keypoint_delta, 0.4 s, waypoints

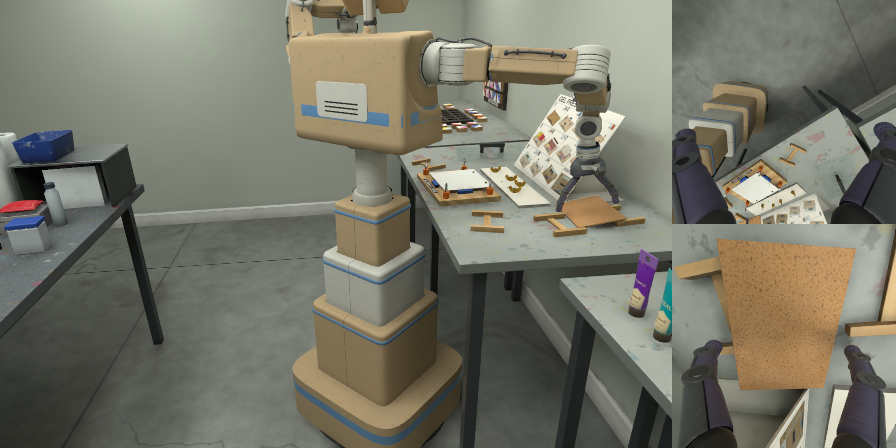R 703 560 1335, 12 99 -1, -99 12 5, 126, tips 0 -80 143, 0 80 144. L 38 281 2046, 0 100 0, 54 0 84, 126, tips 0 101 127, 0 -103 129. Base. Camera 1412, -2 40 92, 100 6 0

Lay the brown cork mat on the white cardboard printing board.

R500508500t500500500i500500500 L500500500t500501499i500500500 B500500500
